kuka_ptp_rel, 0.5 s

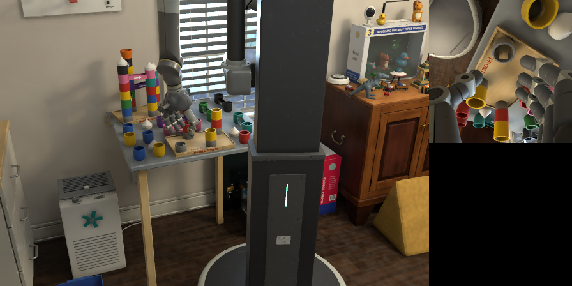R joints -77 54 -13 121 -4 12 21, 284 339 826, 15 -13 -98, 69 72 1, 58, tips 0 -41 176, 30 39 178, 0 40 179, -30 39 178. Torso joints 892. Base. Camera -1356 247 1526, 91 -2 -42, -2 -100 -1

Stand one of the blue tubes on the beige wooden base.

PTP_REL {A1 4.44, A2 2.69, A3 10.10, A4 -14.02, A5 -4.81, A6 9.00, A7 -9.73}
GRIP(58.4)
SET_ring({ring_x 0.0, ring_y 1.2, ring_z 0.1})
